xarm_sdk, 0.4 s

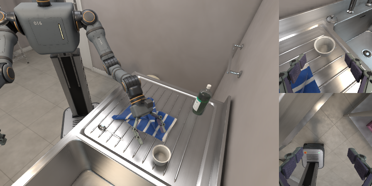R 642 -216 61, 0 0 -100, 0 -100 0, 106. L 769 392 80, 77 20 -60, 25 -97 0, 95. Camera 1059 226 601, -71 24 -67, 28 96 5
right.set_servo_cartesian([641.5, -215.8, 60.7, 179.9, 0.1, 0.0])
right.set_gripper_position(850)
left.set_servo_cartesian([768.7, 391.9, 79.6, 179.9, -52.9, 14.8])
left.set_gripper_position(763)

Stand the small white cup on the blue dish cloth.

right.set_servo_cartesian([641.7, -215.9, 60.5, 180.0, 0.0, 0.0])
left.set_servo_cartesian([789.6, 398.3, 65.1, 179.9, -52.9, 15.3])
left.set_gripper_position(738)
